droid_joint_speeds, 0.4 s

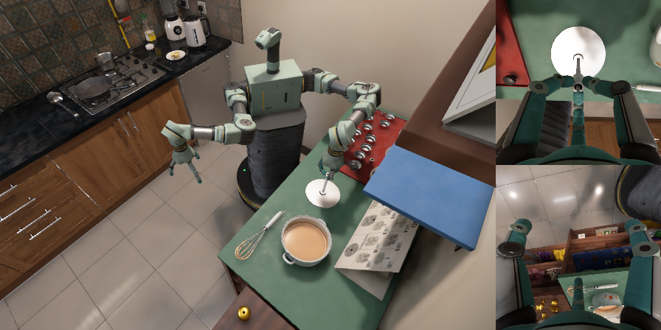R joints 98 -4 74 94 31 134 -52, 427 -485 188, 0 0 -100, 0 100 0, 142, tips 0 -82 147, 71 41 147, -71 41 147. L joints 109 22 -105 78 -105 105 2, 567 120 154, 0 0 -100, 95 -32 0, 16, tips 0 16 145, 14 -8 145, -14 -8 145. Torso joints 245. Base. Camera 1181 -296 1069, -63 6 -77, 18 98 -6

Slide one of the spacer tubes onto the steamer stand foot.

[0.00, 0.00, 0.00, 0.00, 0.00, 0.00, 0.00, 0.00, 0.000, 0.000, 0.000, 0.000, 0.000, 0.000, 0.000, 0.000, 0.000, -0.23, 0.03, -0.02, 0.09, -0.10, -0.22, 0.18, 0.99, 0.000, 0.000, 0.000, 0.000, 0.000, 0.000, 0.000, 0.000, 0.000, 0.000, 0.000, 0.000, 0.000]
